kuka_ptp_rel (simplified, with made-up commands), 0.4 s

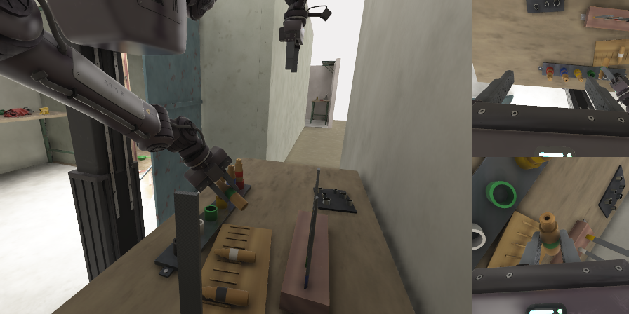R joints 35 37 -110 108 16 -44 -42, 296 21 114, 43 44 -79, 51 61 61, 27. L joints -27 126 31 124 -70 25 146, 398 292 449, 0 0 -100, 0 -100 0, 110. Torso joints 930. Base. Camera 505 -512 379, -33 90 -28, 94 34 2

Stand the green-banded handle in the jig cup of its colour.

R: PTP_REL {A1 -4.04, A2 3.66, A3 4.65, A4 0.92, A5 -3.84, A6 8.55, A7 13.79}
R: GRIP(0.0)
